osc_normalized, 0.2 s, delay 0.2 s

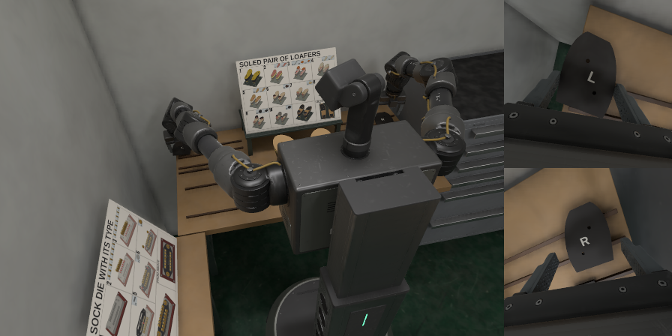R 678 -469 58, 17 -4 -98, -21 -98 0, 96. L 730 495 24, 27 3 -96, 5 -100 -1, 82. Base. Camera -546 327 1057, 71 -8 -70, -19 -98 -7

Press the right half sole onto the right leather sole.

[0.000, 0.000, 0.000, 0.000, 0.000, 0.000, -0.74, -0.091, -0.151, 0.121, 0.001, -0.001, 0.015, -0.33, 0.000, 0.000, 0.000]
